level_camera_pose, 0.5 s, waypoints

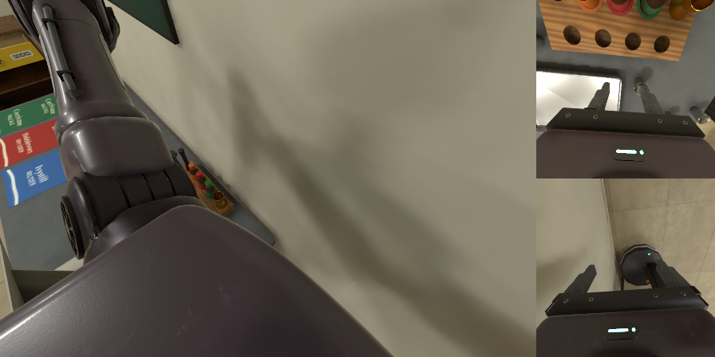R 391 552 -348, 0 100 0, -74 0 -67, 110. L -366 654 402, 1 100 -1, 68 -1 -73, 55. Base. Head 48 54. Camera 803, 0 81 59, 100 0 0
R598638163500600500426500433110 L409664350501600499568499427055 B500500500 E500500

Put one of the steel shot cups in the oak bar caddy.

L409675335501600499568499427055
